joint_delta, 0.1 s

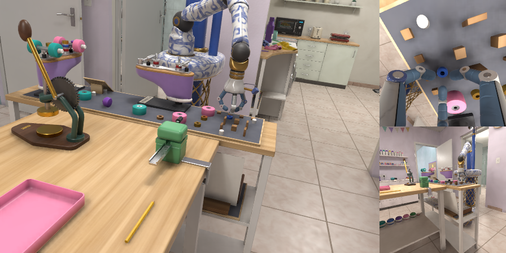R joints -65 59 -31 85 37 46 66, 432 379 820, 0 0 -100, 71 -71 0, 30, tips 0 -24 132, 20 11 133, -20 11 132. Torso joints 571. Base. Camera 1644 563 1246, -88 -26 -39, -32 94 10

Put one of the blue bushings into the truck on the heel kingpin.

R508516513502510475491501t500500500i500500500m500500500 B500500500
